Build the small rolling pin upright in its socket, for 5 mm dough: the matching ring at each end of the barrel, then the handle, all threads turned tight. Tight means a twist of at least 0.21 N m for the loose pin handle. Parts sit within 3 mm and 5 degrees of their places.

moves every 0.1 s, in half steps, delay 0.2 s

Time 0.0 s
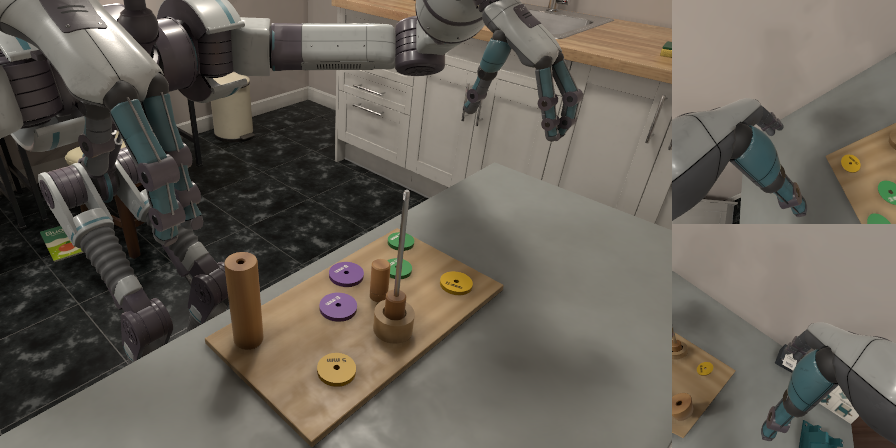C533 R456558359499600500573501432119t521486652i530630654m506630655e342567374 L570576453500600499427501568119t522514652i530370654m506370654e550582570

hold
Li499500500m500502500
Li497500500m500524498
Li495500500m500554482
Li493500499m502566454
Lm503548449
Lm502521463
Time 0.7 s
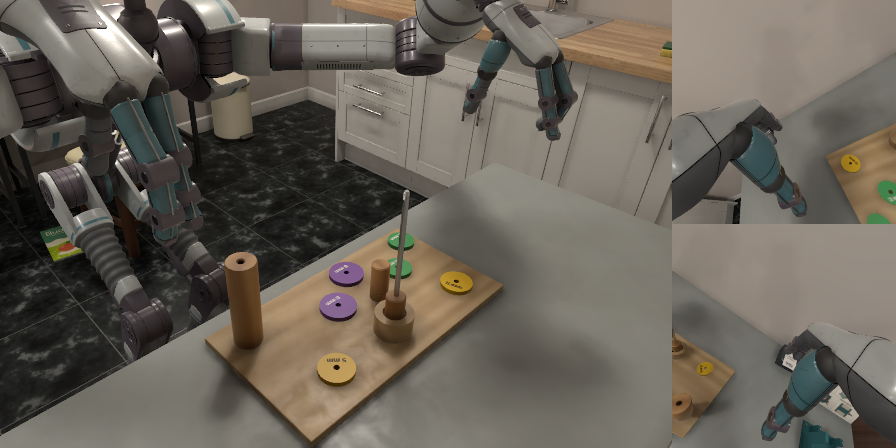C533 R456558359499600500573501432119t521486652i530630654m506630655e342567374 L570575453500600499427501568089t522514652i523373654m507435623e550582570

hold
Lm500502492
Li500501500m500500494
R500500510 L494502492t500497501i500504501
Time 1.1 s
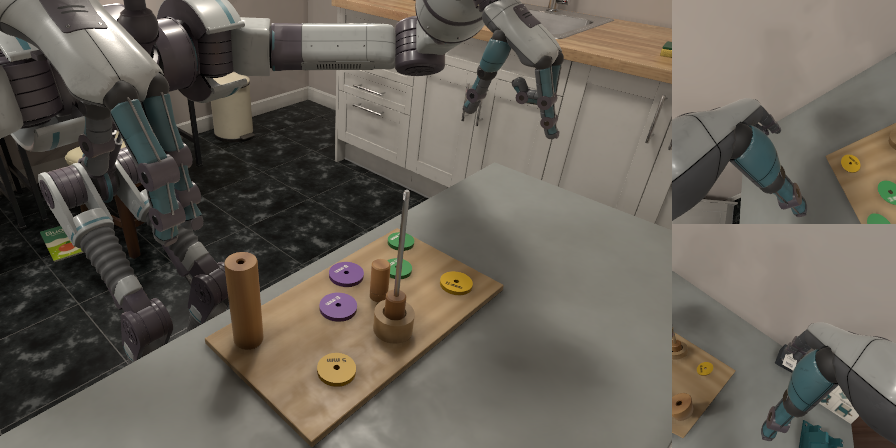C533 R456558359499600500573501432119t521486652i530630654m506630655e342567374 L570575453500600499427501568083t522514652i522375654m508446596e550581570

R501500528500498500500 L485504483498500502500t500493501i500506500
R502510554500494500500 L475520467494500504500t500490501i499506499
R503526578500492500500 L464544455492500506500t499489501i499507499
R504544590500490500500 L460570450490500508500t500490500i500508499
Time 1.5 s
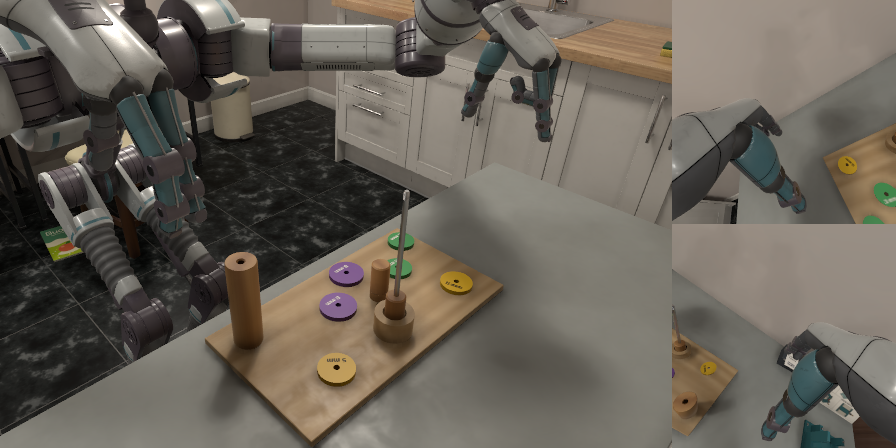C533 R456559367499600500575500433119t521486652i530630654m506630655e342567374 L566578448498600496427501568070t522505653i522385655m508445593e550583567

R504556594500488500500 L462584452486500511500t500490500i500509500e498552496
R504568590502486500500 L468596459485500513500t500489500i500510496e496558510
R503576582502486500500 L475600467485500513500t500491499i501510490
R503576564502490500500 L479604473483500513500t500490493i502510485
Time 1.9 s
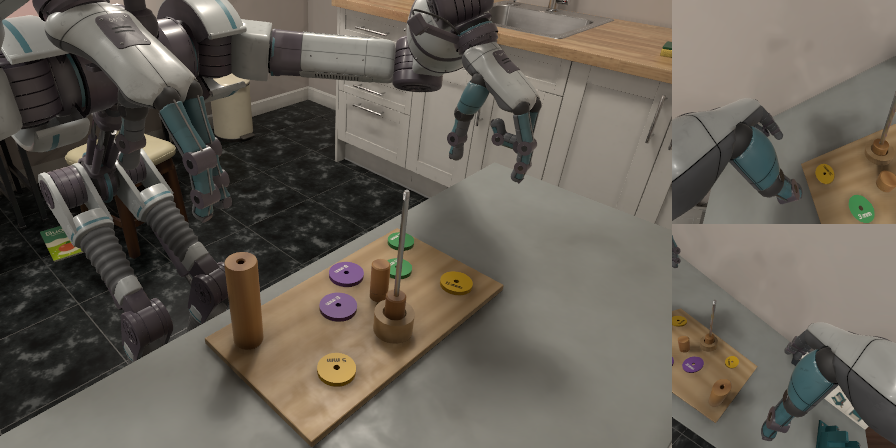C533 R457572386500600499580500440119t521486652i530630654m506630655e339572374 L558597438490599487427501568050t521492653i522397653m508445593e549593566

R502572542502492500500e482520503 L483608479483500515500t502490487i501504492
R501556522502494500500e482516503 L487610485485500513500t502490483i501504492
R500536510502496500500 L492610490486500511500t501495489i501502495
R500522504 L494598496488500511500t500498498i501502498e485552535
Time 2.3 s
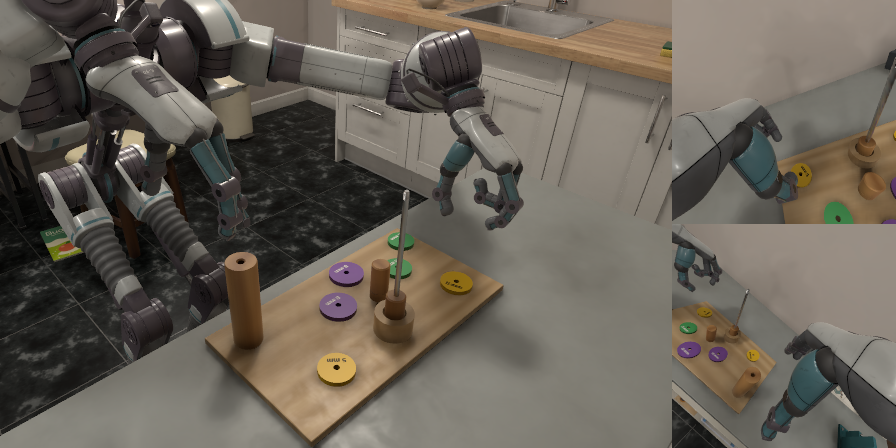C533 R457585394500600499583500445119t521486652i530630654m506630655e336577374 L554616433482596478427502568034t524480641i523405641m508445593e547608571

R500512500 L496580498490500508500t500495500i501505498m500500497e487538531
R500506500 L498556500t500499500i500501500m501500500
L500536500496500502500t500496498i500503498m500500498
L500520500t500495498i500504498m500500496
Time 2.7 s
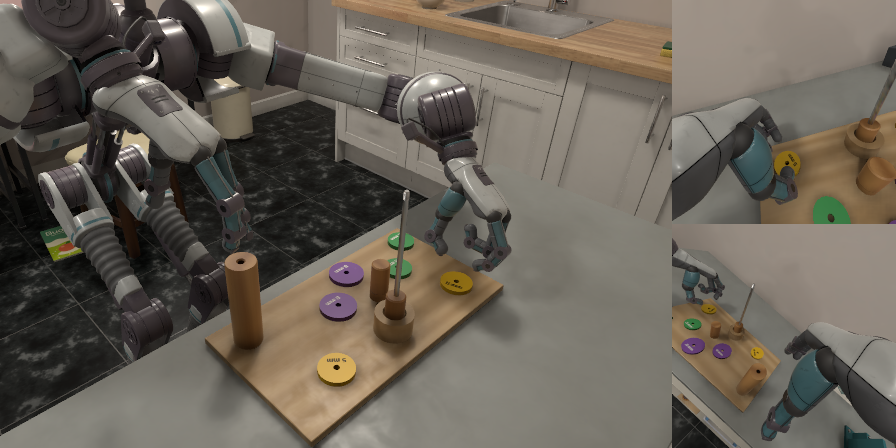C533 R457588395500600500584500445119t521486652i530630654m506630655e335578374 L553634432477593472427502568027t523475637i525410637m508445591e544618577

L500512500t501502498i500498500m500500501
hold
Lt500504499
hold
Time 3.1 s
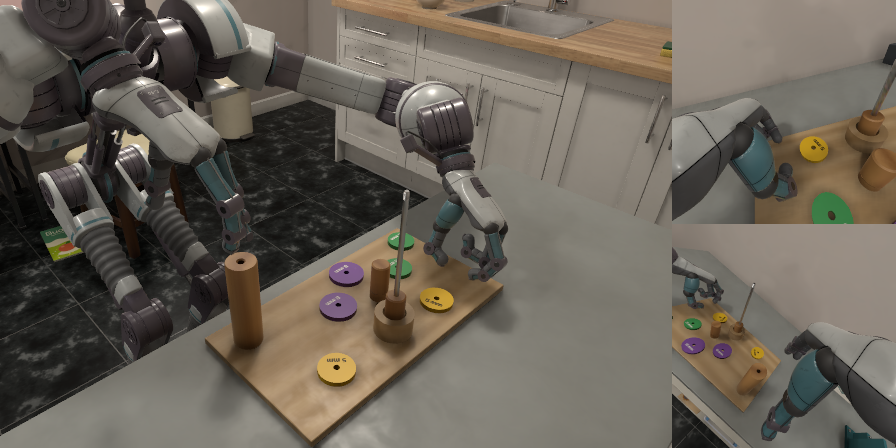C533 R457588395500600500584500445119t521486652i530630654m506630655e335578374 L553637432476593471427503568028t524475635i524409636m509446592e544619578

Li500499500
hold
L500494500500504500500
L500484498500510500500
L498476492500520500500
L491474484500530500500
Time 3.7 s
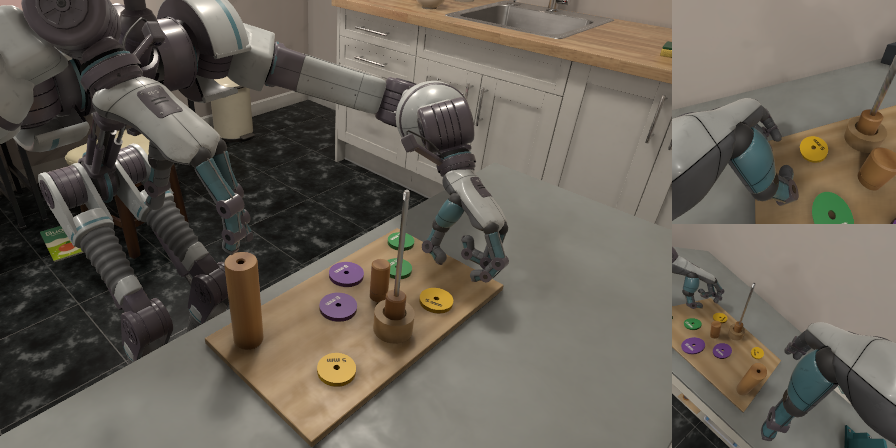C533 R457588395500600500584500445119t521486652i530630654m506630655e335578374 L553635432476593472429503570030t524477635i524407636m509445592e544619578

L487478479500534500500
L483484477500536500500
L481492475500536502500
L483496473500536502500
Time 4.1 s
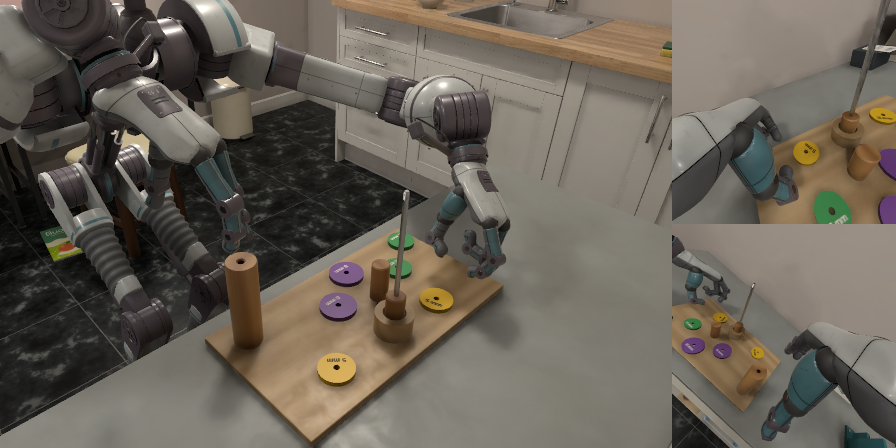C533 R457588395500600500584500445119t521486652i530630654m506630655e335578374 L550631428469593480450503587030t524477635i524407636m509445592e545617572

L483502473500536500500e500498458
L481508473498536500500e498500456
L481512475500532502500e496504458
L485514479500526502500
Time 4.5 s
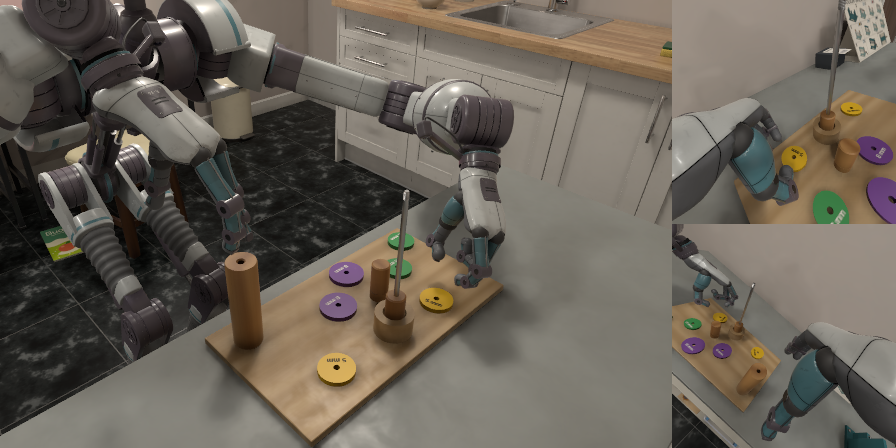C533 R457588395500600500584500445119t521486652i530630654m506630655e335578374 L546631423465593487472503596030t524477635i524407636m509445592e545617563

L491516486500518500500
L496514494500510500500
L498512498500504500500
L500508500
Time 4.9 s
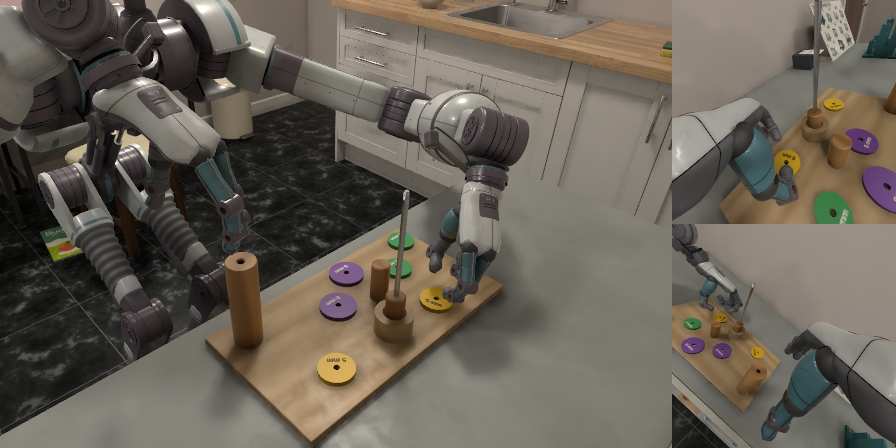C533 R457588395500600500584500445119t521486652i530630654m506630655e335578374 L544634420463593493487502599030t524477635i524407636m509445592e544618557

L500506500
hold
hold
hold
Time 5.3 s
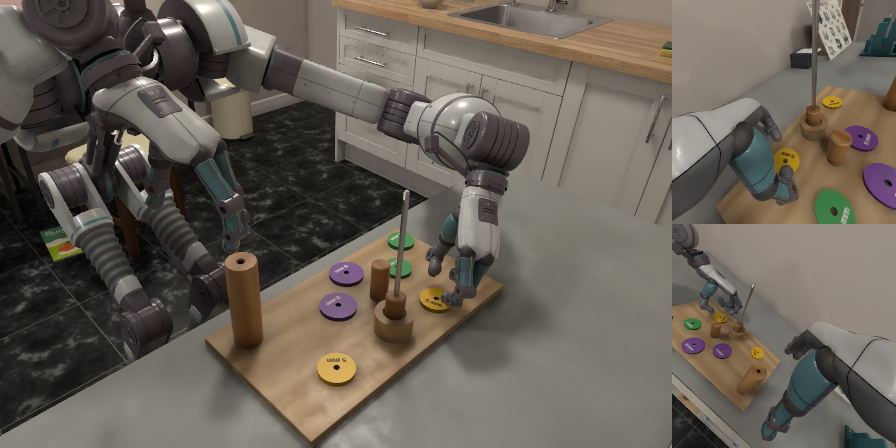C533 R457588395500600500584500445119t521486652i530630654m506630655e335578374 L544635420463593493487503599030t524477635i524407636m509445592e544619557

hold
Ri501500500m501500500
Ri503500500m502500500
Ri503500500m503500500
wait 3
Ri501500500
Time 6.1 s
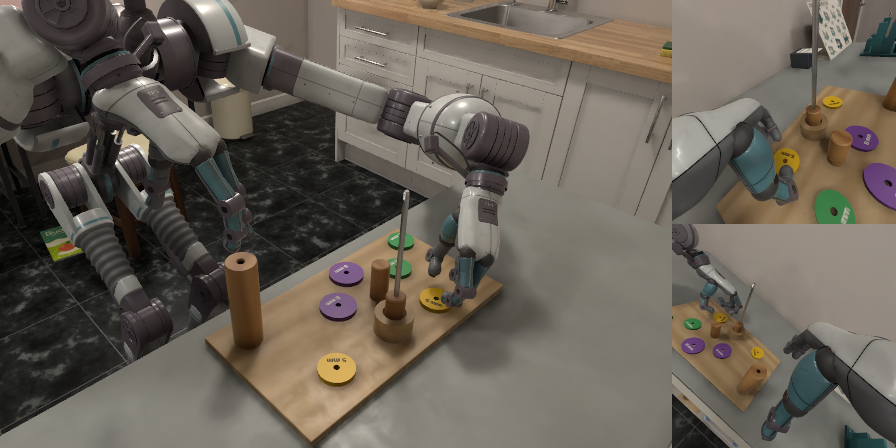C533 R457588395500600500584500445119t521486652i533629654m509630655e335578374 L544635420463593493487503599030t524477635i524407636m509445592e544619557

Ri501499501
Rt500503501i500494501m500496500 L500510500
Rt500507501i500490501m500493500 L502526500
Rt500510501i500489500m500490500 L502534500
Rt500511500m500489500 L500530500
Rt500510500i500495499m500489500 L500518500
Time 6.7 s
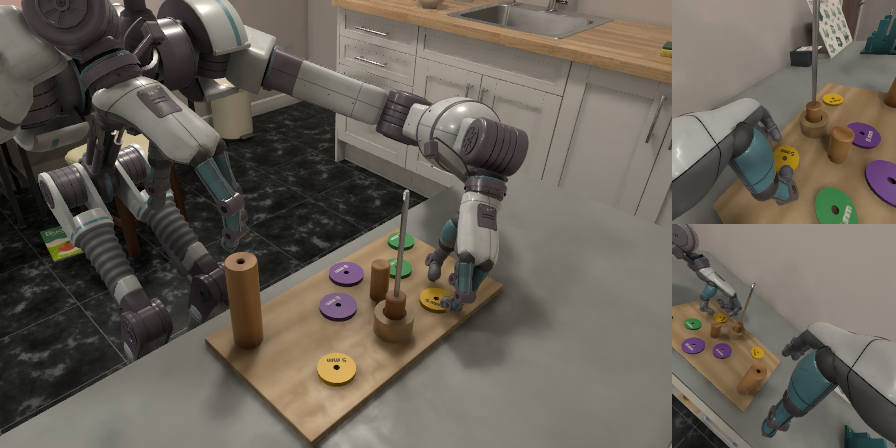C533 R457588395500600500584500445104t522495653i533617655m509622654e335578374 L544641420463593493487502599030t524477635i524407636m509445592e543621558

Rt500510500i500493500m500489500 L498510500
Rt500510500i500490500m500489500 L500506500
Rt500511500i500489500m500489500
Rt500511500i500489500m500489500 L500502500
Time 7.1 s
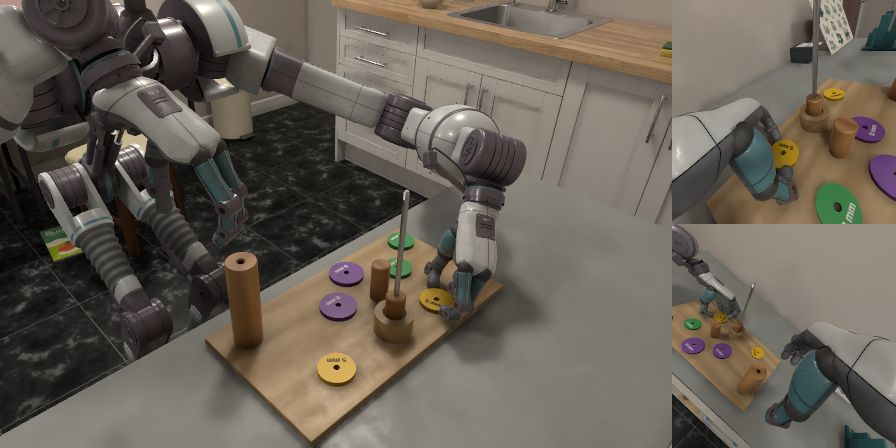C533 R457588395500600500584500445079t522508653i533607655m509607654e335578374 L544642420463593493487503599030t524477635i524407636m509445592e543622558

Rt500504500i500499500m500498500
Rt500499500i501500500m500499500
Rt499500500i500498500m500498500
Rt499500500i500499500m500499500
Rt501514499i499494499m500494499
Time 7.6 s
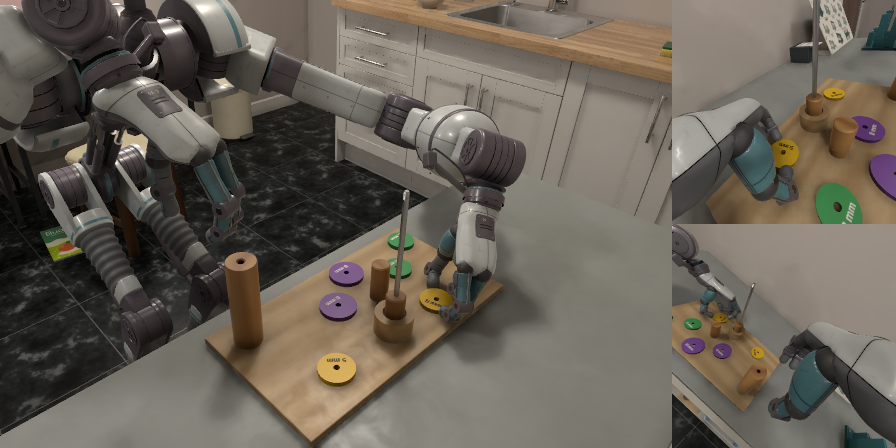C533 R457588395500600500584500445068t521513653i534602655m509601655e335578374 L544643420463593493487502599030t524477634i524407636m509445592e543622558

Rt500502500i500498500m500498500
Rt500503500i500498500m500498500 Lt500498500i500502500
Rt500497500m500501500 Lt500496499i500504499m500500498
Rt500499500 Lm500500497
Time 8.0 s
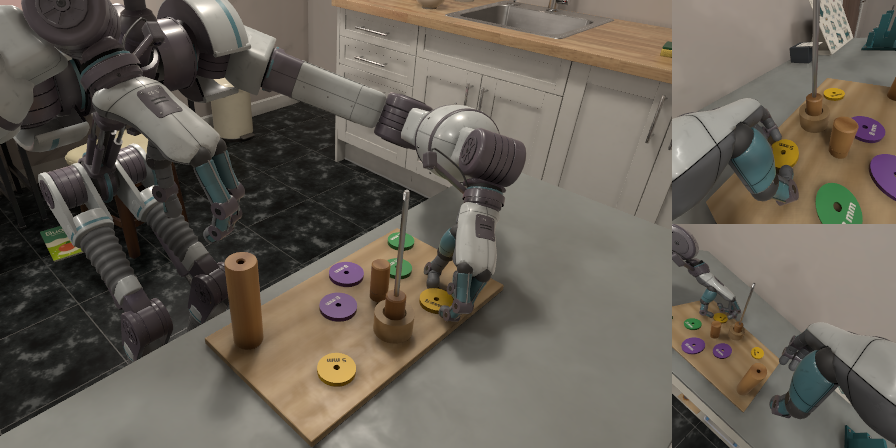C533 R457588395500600500584500445059t521519653i534598655m509598654e335578374 L544643420463593493487502599029t524476634i524408636m509445592e543622558

Lm500500496
hold
Lm500500498
hold
hold
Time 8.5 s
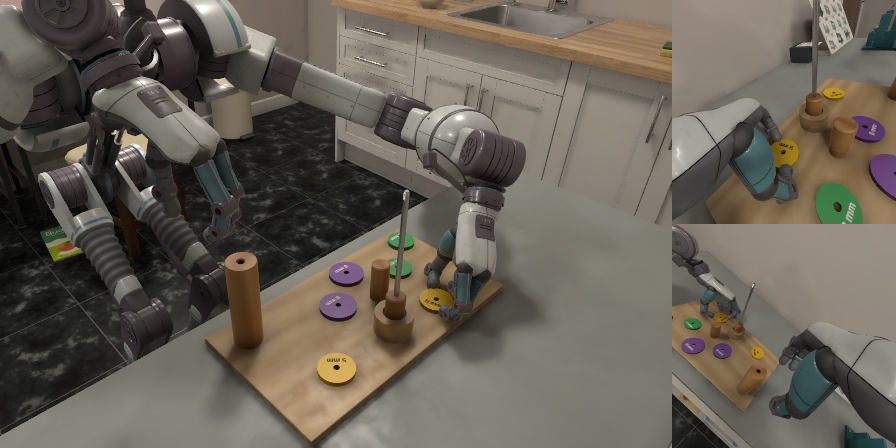C533 R457588395500600500584500445059t521518653i534598655m509598654e335578374 L544643420463593493487503599028t524475634i524408636m509445588e543622558

L500500500t501496499i501504498m500500499
L500498500
L500492500
L500476500500498500500
L500456500500492500500t500495498i500504499
L500430500500480500500i500505499m500500499e512464509
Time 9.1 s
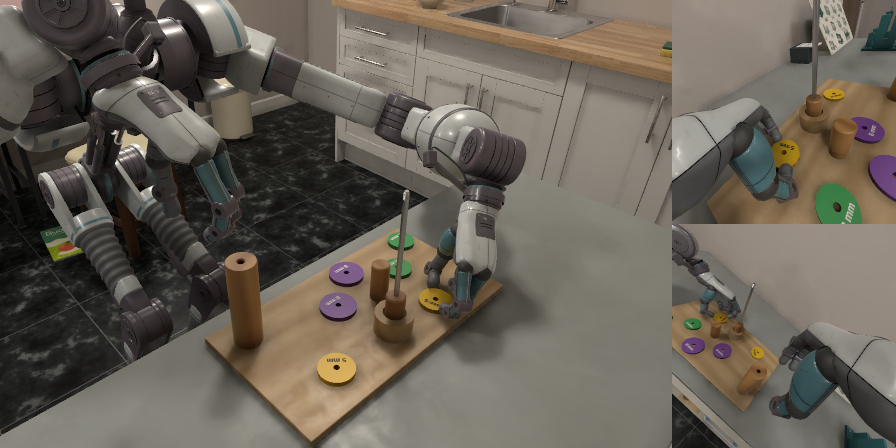C533 R457588395500600500584500445059t521518653i534598655m509598654e335578374 L544641420463593492486503599027t524474634i525409635m509445587e543622558

L498412500500470500500t500495499m500500498e515454513
L496408502500464498500t500496500i500504500m500500498
L494416500500462498500t500502501i500500501m500500507
L494422498500462500500t500499501i500502501
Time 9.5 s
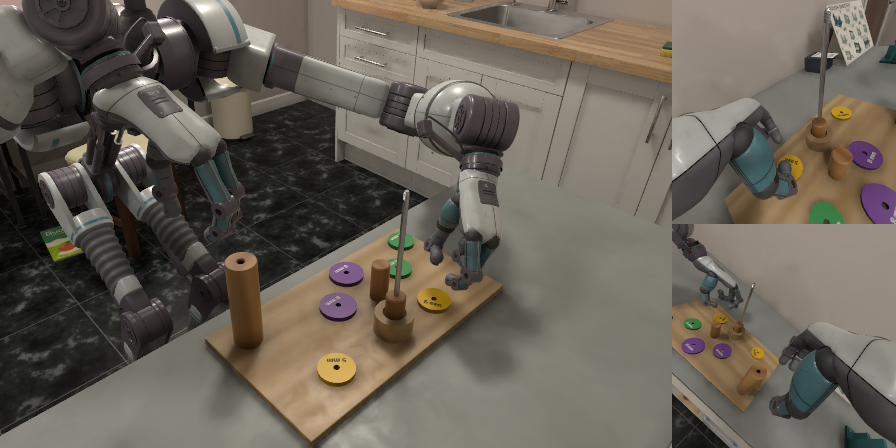C533 R457588395500600500584500445059t521518653i534598655m509598654e335578374 L543624420465593486467502594019t524469632i525414634m509445585e545613560

L496448496500474500500t500501500i500501500m500500506
Lt500495499i501506499m500500498
Lt500499500i500501500m500500501
Lt500498500i500502500m499500500
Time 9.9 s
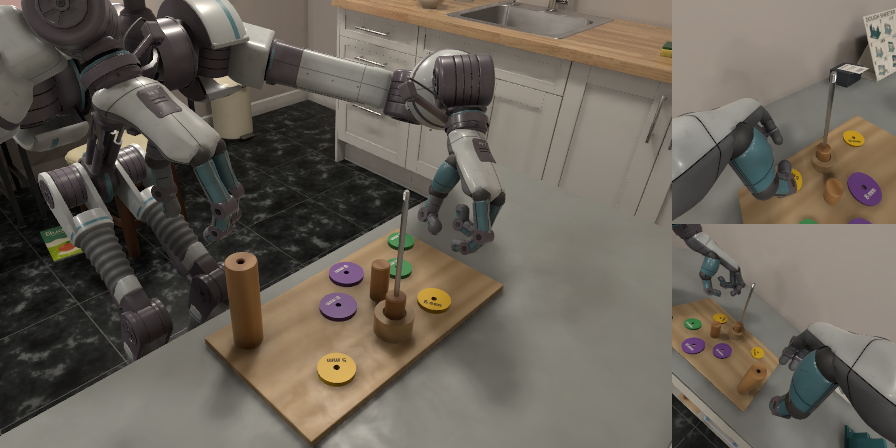C533 R457588395500600500584500445059t521518653i534598655m509598654e335578374 L543613419469593479450503586015t524467632i526418634m509446591e547608560

Lt500500501i500498501m500500502
L500498502t500503501i500496501
L506490506500504500500t500506500i499493500
L516484511500508500500t500509501i499491501
L525498519500514500500t500508501i499493501
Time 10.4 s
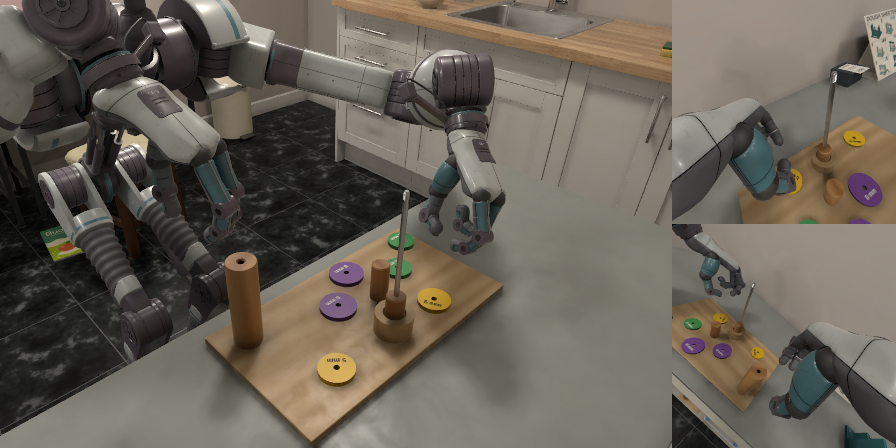C533 R457588395500600500584500445059t521518653i534598655m509598654e335578374 L543612419469593479450503587017t524468633i526415635m509446593e547608560

L527522525500518500500
L519548515500524502500
L502566502500528502500
L485576487500530502500
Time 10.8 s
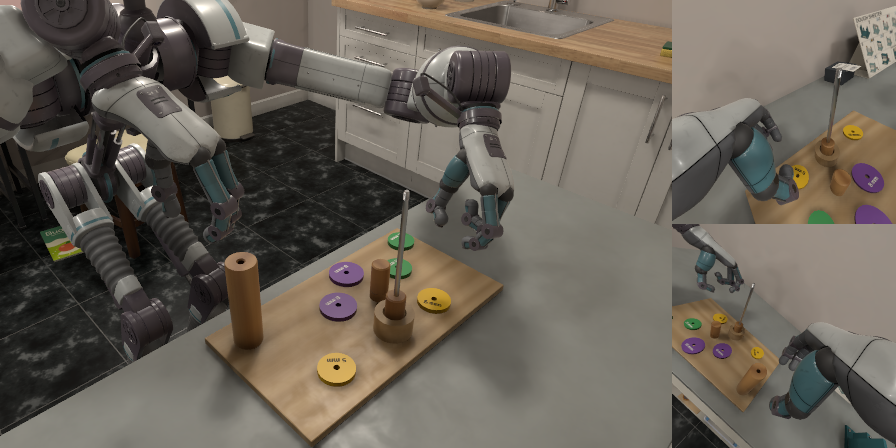C533 R457588395500600500584500445059t521518653i534598655m509598654e335578374 L548614424467593483460503592030t524477634i525407636m509446593e546610563

L475570479500530500500
L475558481500524500500e491522476
L483546487500516500500
L492530494500508500500
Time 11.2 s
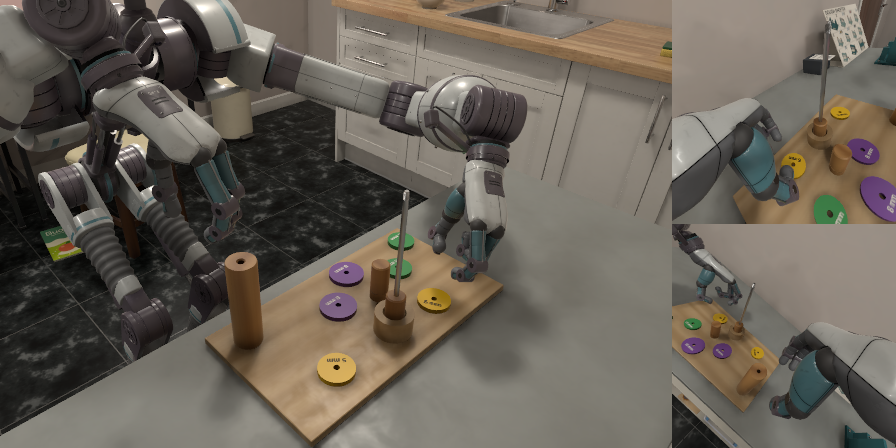C533 R457588394500600500584500445059t521518653i534598655m509598654e335578374 L544630421463593491483502599030t524477634i525407636m509446593e544617558

L496520498
L500510500
L500506500
L500504500
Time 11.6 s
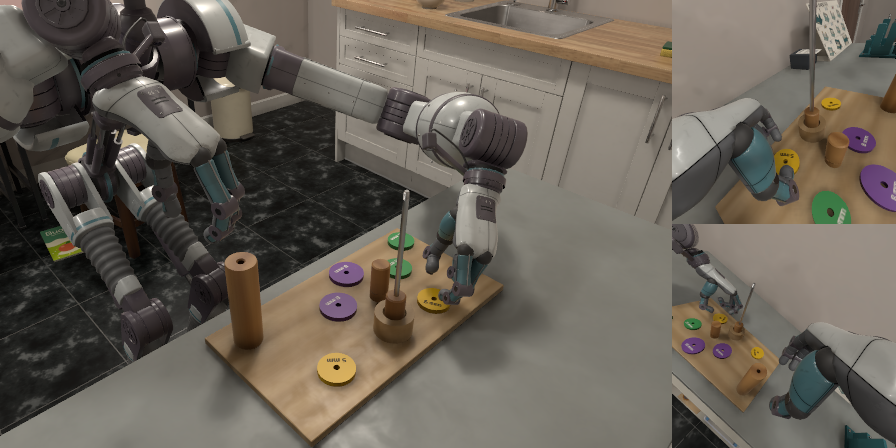C533 R457588395500600500584500445059t521518653i534598655m509598654e335578374 L543635420463593493487502599030t524477634i525407636m509446593e543619557

hold
hold
hold
L500514500
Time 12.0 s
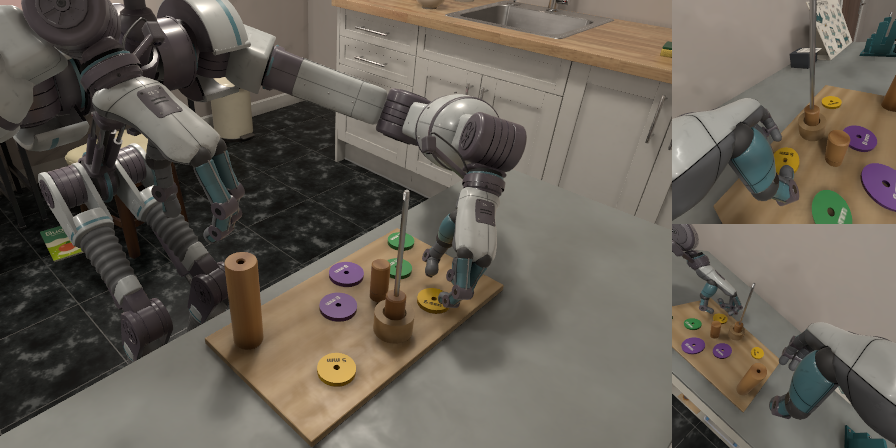C533 R457588395500600500584500445059t521518653i534598655m509598654e335578374 L543636420463593493486502599030t524477634i525407636m509446593e543620557

L500530498500502500500
L500532498
L500522498
L500514500
L500510502
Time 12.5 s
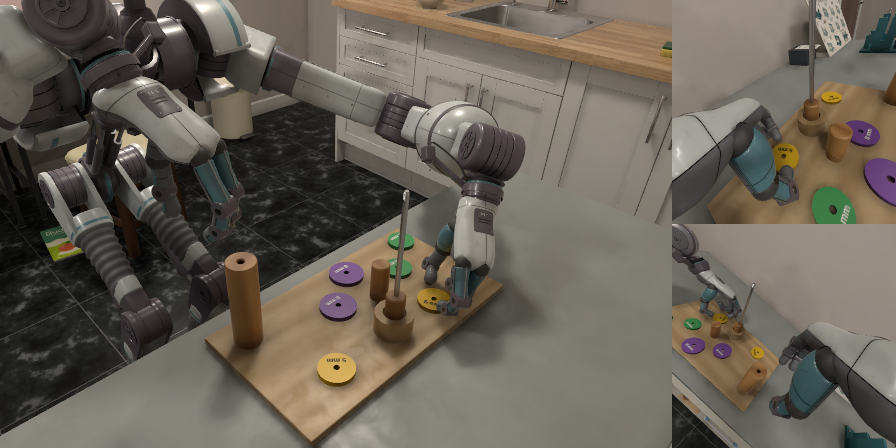C533 R457588395500600500584500445059t521518653i534598655m509598654e335578374 L543641420463593493487502599030t524477634i525407636m509446593e542622557

hold
L500502500
hold
Lt499499500i499500500
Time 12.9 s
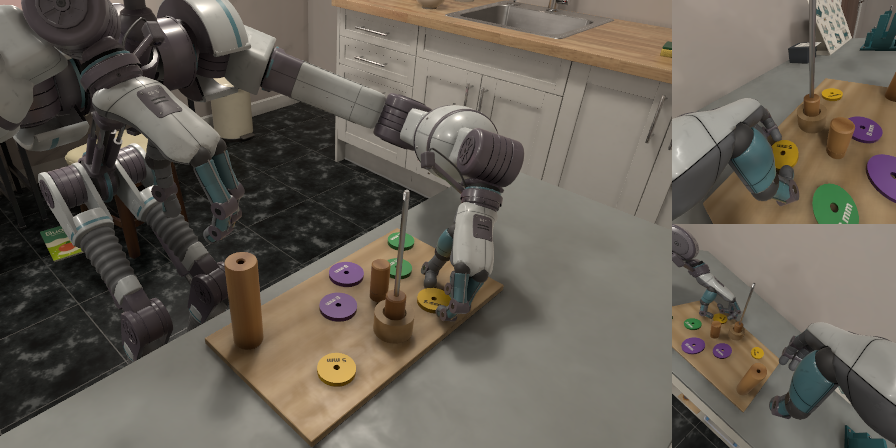C533 R457588395500600500584500445059t521518653i534598655m509598654e335578374 L543643420463593493487502599030t524477634i524407636m509446593e542623558

hold
Lt500495499i500504499m500500499
L500502500t501494499i501506499m500501496
Lt501497499i501504499
Lm500500496
hold
L500502500t499497500m500499498
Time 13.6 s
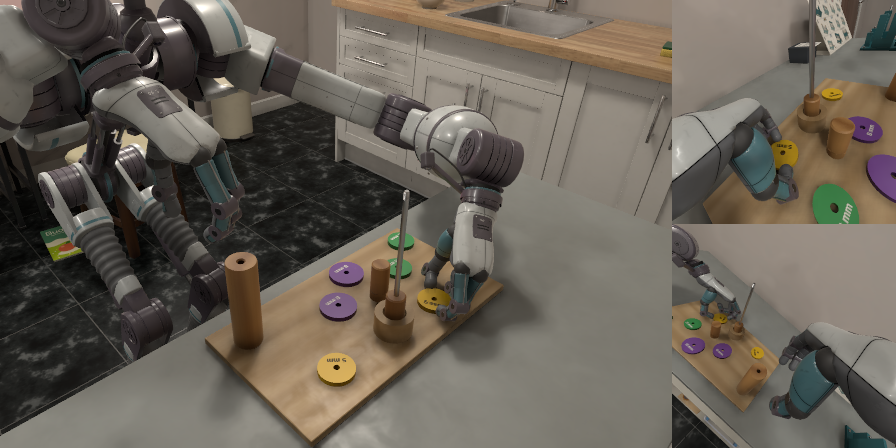C533 R457588395500600500584500445059t521518653i534598655m509598654e335578374 L543643420463593493487502599028t525476634i525408636m509446589e542623558

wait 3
L500500500
L500498500
L500496500
L500494500t501496498i500504498
L500492500
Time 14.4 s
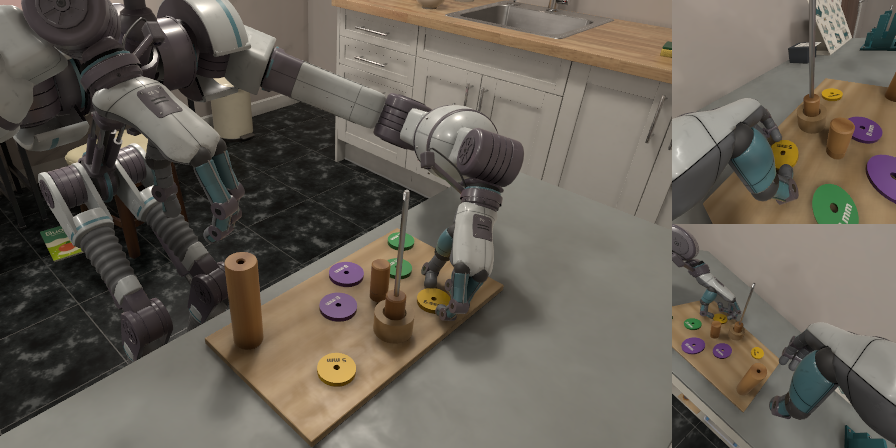C533 R457588395500600500584500445059t521518653i534598655m509598654e335578374 L543642420463593493487502599028t524475634i525409636m509445587e542623558

L500488500t501495498i501505498
L500484500t500494499m500500499
L500482498i501506499m500500498
L500482498t500493498i501507498
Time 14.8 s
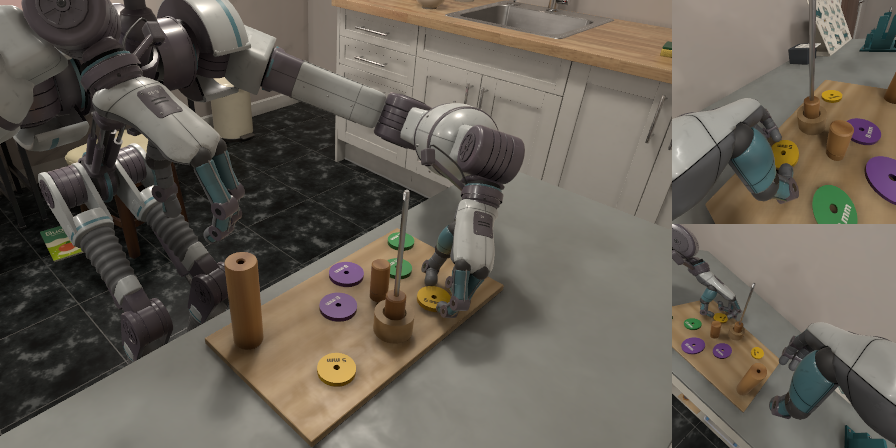C533 R457588395500600500584500445059t521518653i534598655m509598654e335578374 L543640420463593493487502599027t525475634i525409635m509445587e543622557

L500488500
Lt500492498i501508498m500500498
hold
Lt500491497i501509497m500500497
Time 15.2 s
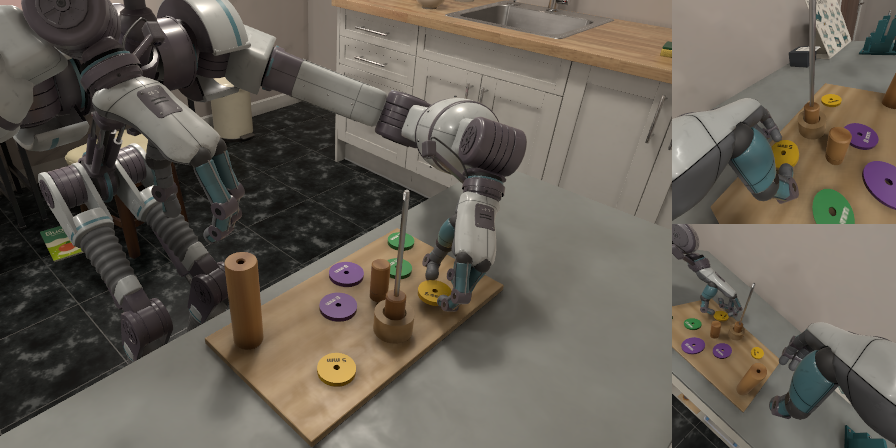C533 R457588395500600500584500445059t521518653i534598655m509598654e335578374 L543637420463593493487502599027t525475634i525409635m509445584e543621557

L500496500500498500500
L500480500500492500500t501490497i502510497m500499498e506484506
L500458500500486500500
L498434500500478500500t501489497i502512496m500499498
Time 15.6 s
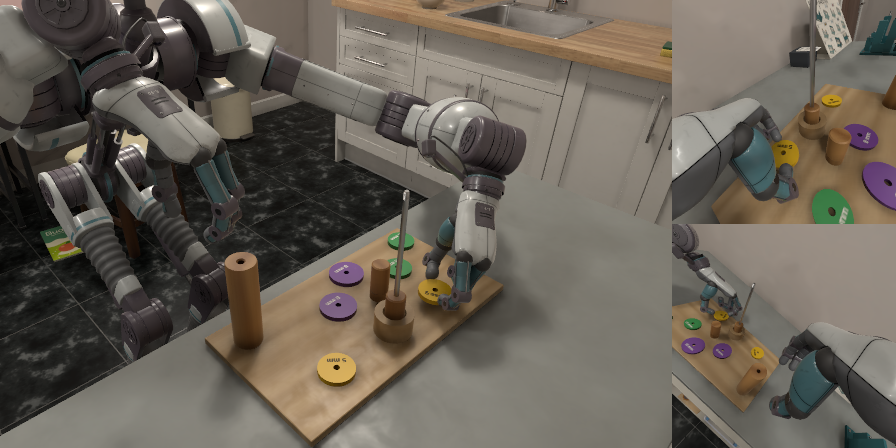C533 R457588395500600500584500445059t521518653i534598655m509598654e335578374 L543636420463593492485502599027t525475634i525409636m509445582e543620557

L498422500500470500500
L496418500500464498500
L494422500500464498500
L494426498500464500500e510458500
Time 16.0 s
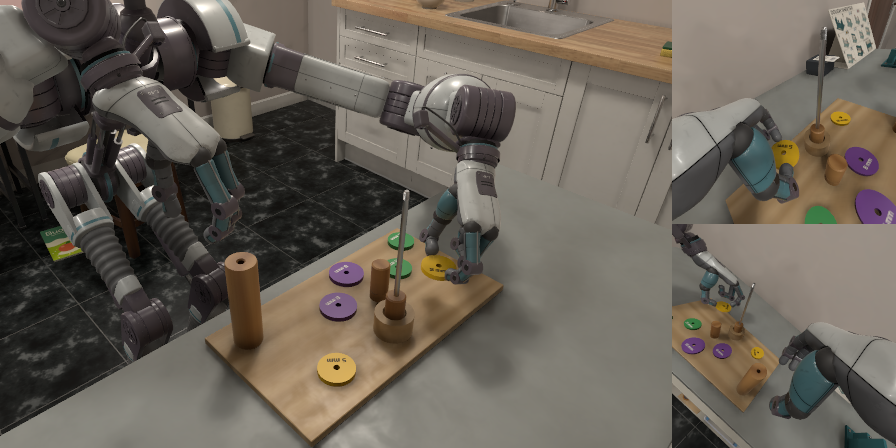C533 R457588395500600500584500445059t521518653i534598655m509598654e335578374 L542620419466593485465502594028t525475634i525409636m509444580e546613559

L494430496500462500500
L494434496500462500500
L492434494500464500500
L490434494500464498500
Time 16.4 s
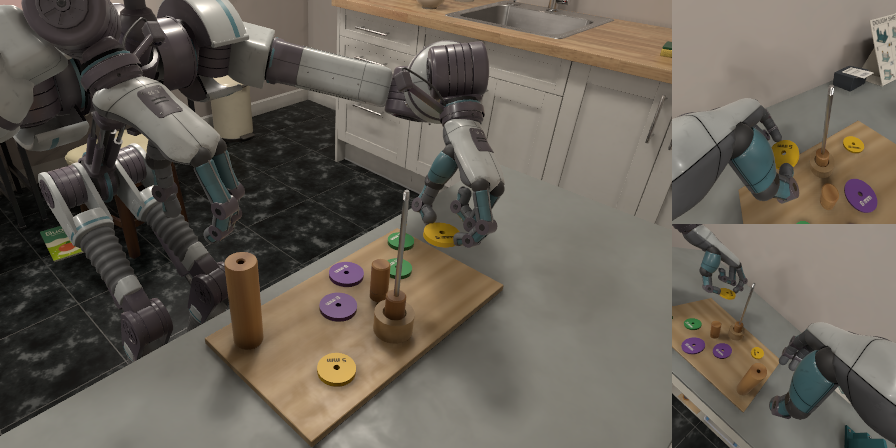C533 R457588395500600500584500445059t521518653i534598655m509598654e335578374 L541605419471593476440502580028t525475634i525409635m509444580e547605558

L486434493502464498500
L484434489502464500500e502452462
L481434487500464500500
L477436483500464498500
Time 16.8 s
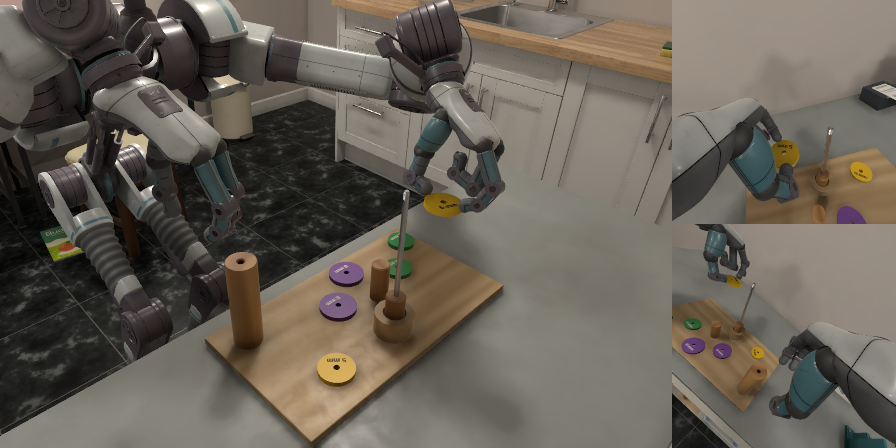C533 R457588395500600500584500445059t521518653i534598655m509598654e335578374 L539591417478592469421502562028t525475634i525409635m509444580e548596551

L471436477502464498500
L461440468502464498500t499488497m500500499
L450452460502466498500
L450480458502472500500e475462421
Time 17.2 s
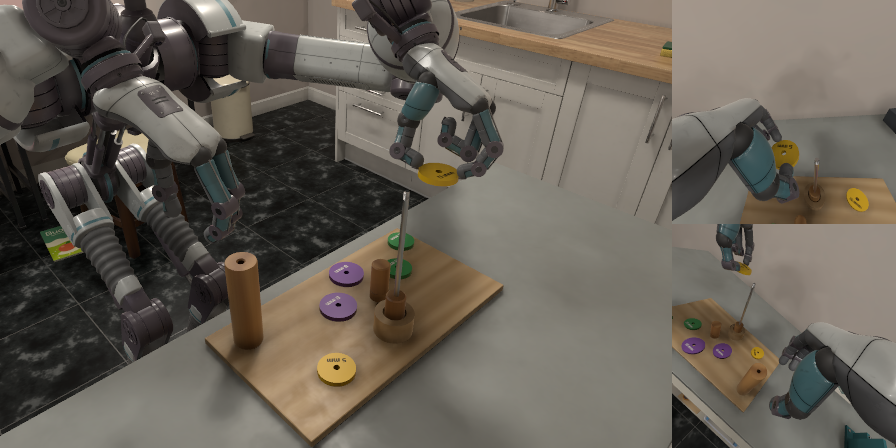C533 R457588395500600500584500445059t521518653i534598655m509598654e335578374 L532576411489592463406503535028t525475634i525409636m509444579e546586538

L458504464502478500500e480480443
L475518479500486498500
L490522492
L498516498
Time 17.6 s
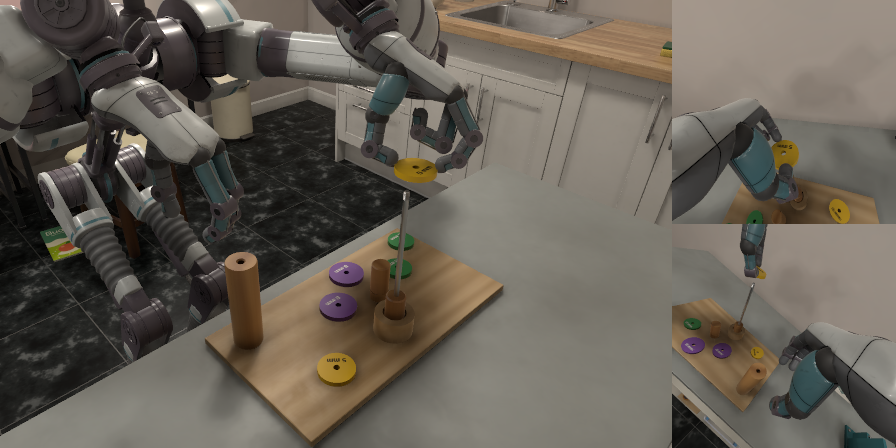C533 R457588394500600500584500445059t521518653i534598655m509598654e335578374 L525576405494593463402503522028t524474634i525409636m509444579e542581525

L500508500
L500504500
hold
hold
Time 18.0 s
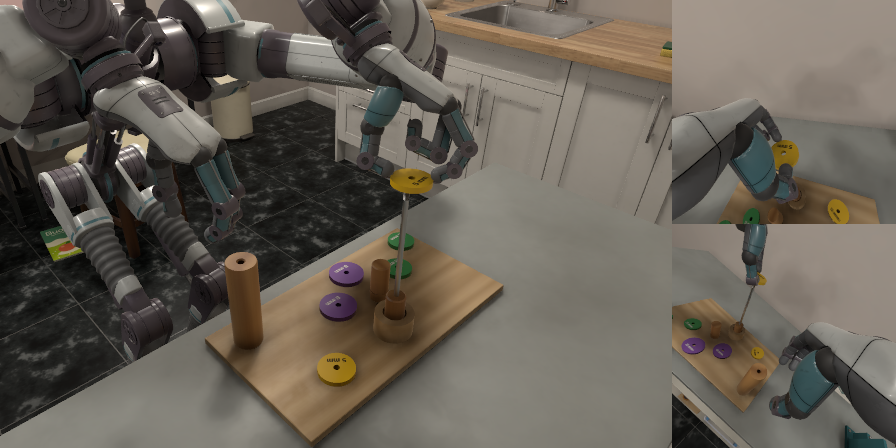C533 R457588395500600500584500445059t521518653i534598655m509598654e335578374 L525579405494593463402503522028t524474634i525409636m509444579e542583525

hold
L496506502
L492514504
L494516504
L498512502
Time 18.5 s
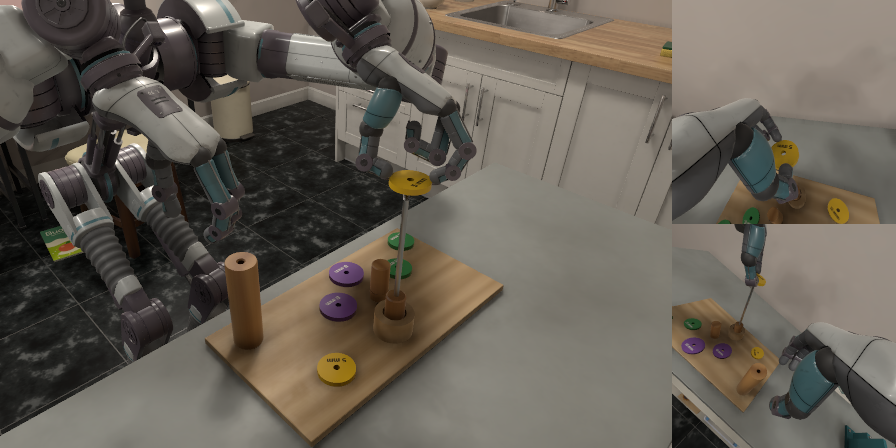C533 R457588395500600500584500445059t521518653i534598655m509598654e335578374 L524581405494593463402503522028t524474634i525409636m509444579e542584526

L500508500502500502500
L500506500
L500504500500500500500
L500502500
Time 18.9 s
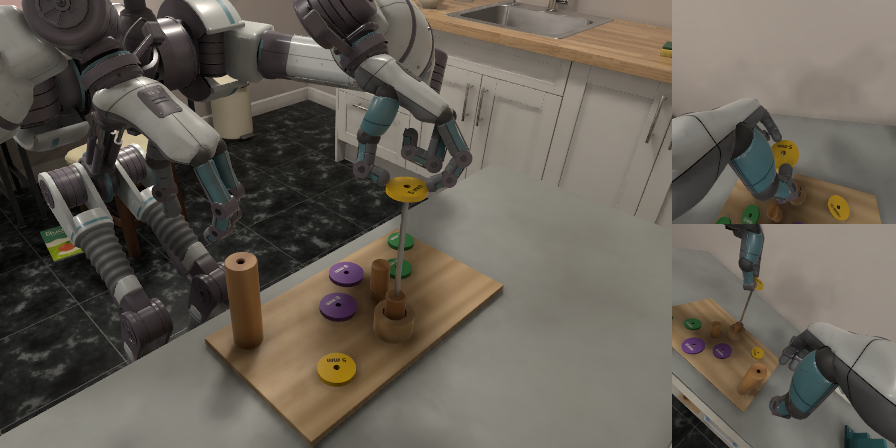C533 R457588395500600500584500445059t521518653i534598655m509598654e335578374 L524582405494593463402502522028t524474634i525409636m509444579e542585526

hold
hold
L500514500
L500532500
L500556500e502528510
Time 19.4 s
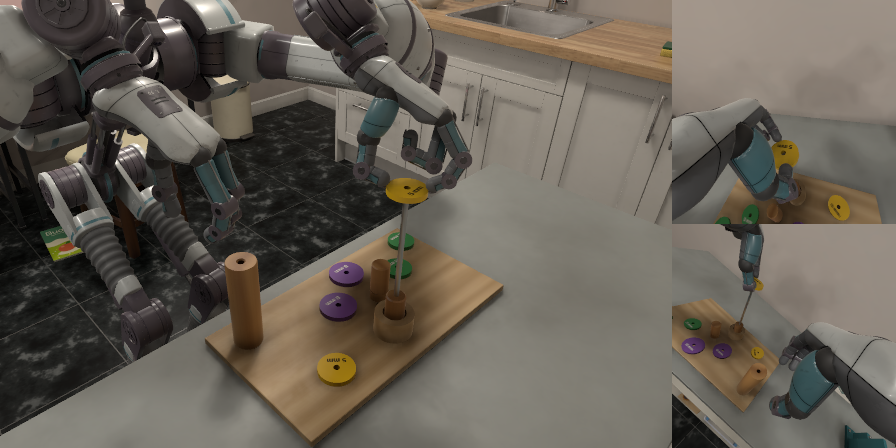C533 R457588395500600500584500445059t521518653i534598655m509598654e335578374 L524583405494593463402502522028t524474634i525409636m509444579e542586526

L502570500e505534518
L502582500e503544518
L500586500e501548516
L498588500e501548518
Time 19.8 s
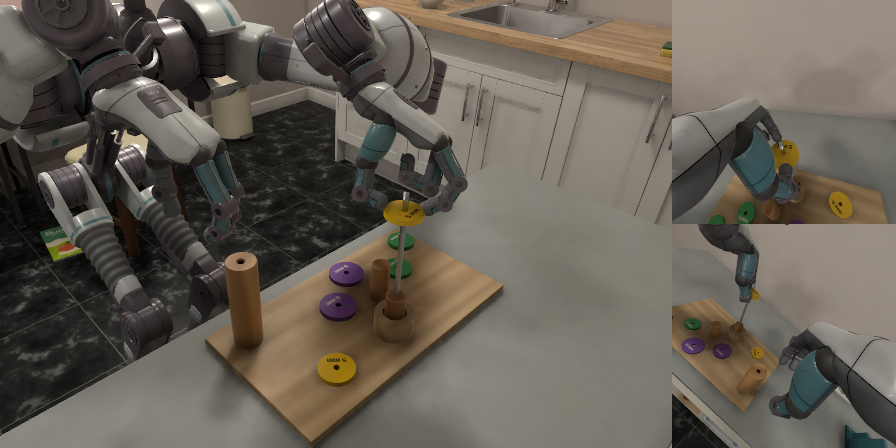C533 R457588395500600500584500445059t521518653i534598655m509598654e335578374 L524595405494593463402502522028t524474634i525409636m509444579e543593529

L500588500e499546516
L500582502e499544518
L500572502e499538516
L500554500e499528512
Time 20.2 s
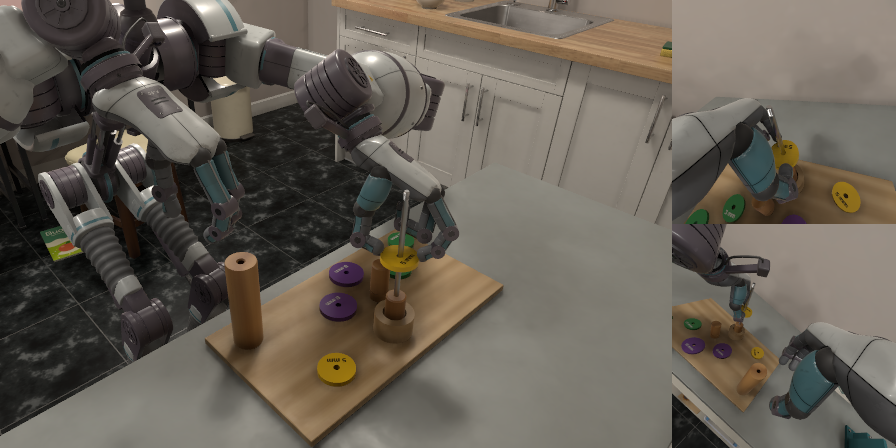C533 R457588395500600500584500445059t521518653i534598655m509598654e335578374 L524616405494593463402503522028t524474634i525409636m509444579e542603533

L500536498
L500522500
L500514500
L500506500
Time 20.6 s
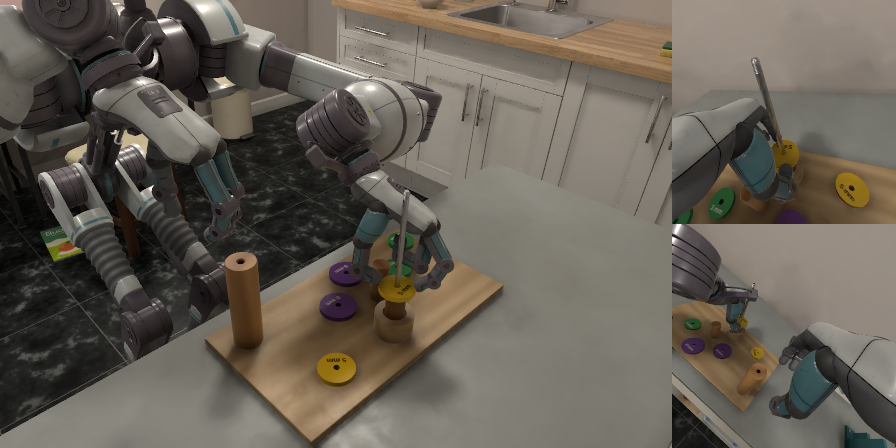C533 R457588395500600500584500445059t521518653i534598655m509598654e335578374 L524624405494593463402502522028t524474634i525409636m509444579e542608534

hold
hold
R512498503500496500500 Lt501491497i501509497
R526498509500492500500 L500502500t500497499i500503499
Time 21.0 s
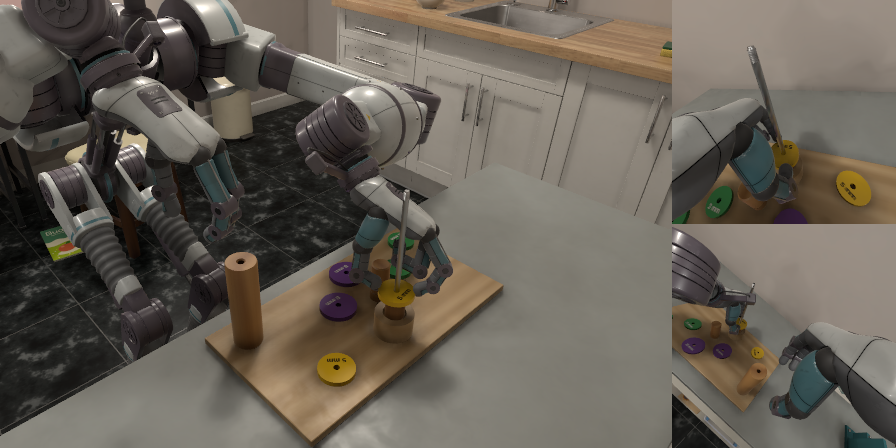C533 R457588395500600500584500445059t521518653i534598655m509598654e335578374 L524625405494593463402503522028t524474634i525409635m509444579e542608534

R545516514500486500500 Lt500501500i500499500
R553540516500480500500 L500500502
R543552512500482500500 L500486506t500502500i500499500
R524548507500486498500 L501466514t500502500i500498501
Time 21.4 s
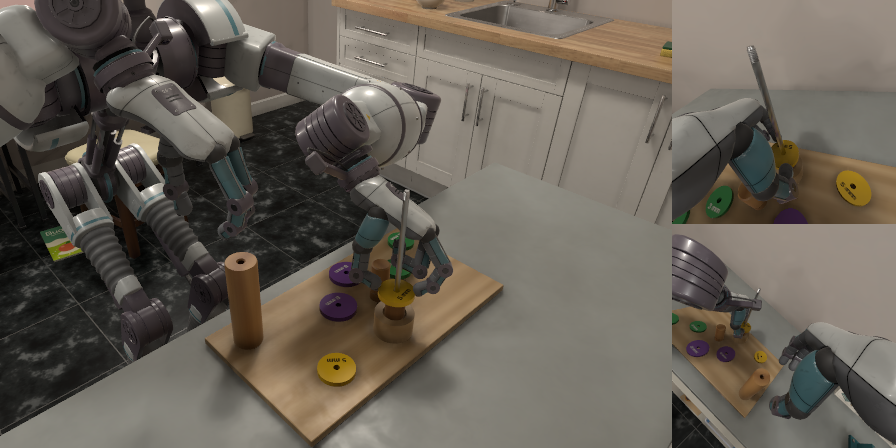C533 R465592397500600500589500454059t521518653i534598655m509598654e342580373 L524625405494593463402503522029t524475634i525408635m509444579e542608535

R510534504500490498500 L497450532504498500500t499504503i499497504m500501504
R502522502 L492446550510496498500t499503503m500500507e510460510
R500514500 L485450567516492497500t499502503m500500507e512448511
R500508500 L479456579520492497500m500500507e517420521
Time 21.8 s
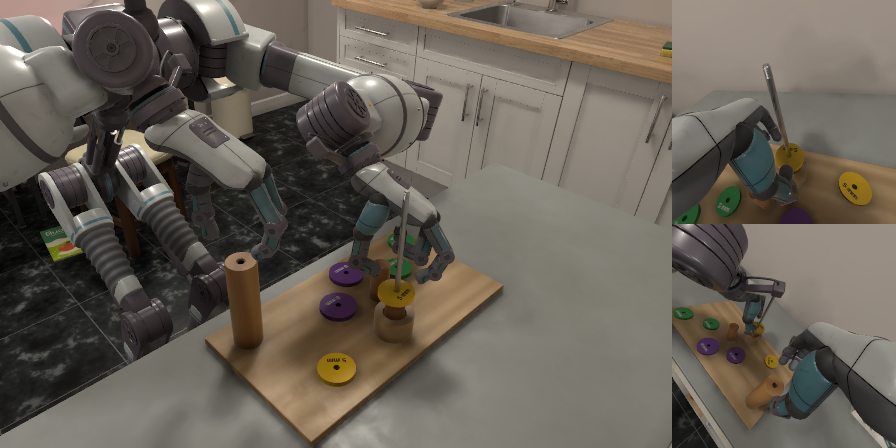C533 R469600398500600500592500461060t521518653i534598655m509598654e342584373 L523616412495594466402503520033t524479636i524405639m509445583e544603536

L474464585522492499500m500501506e519392533
L474468591520492499500m500501506e516382541
L474472591514494499500e512388556
L476480587e509394572
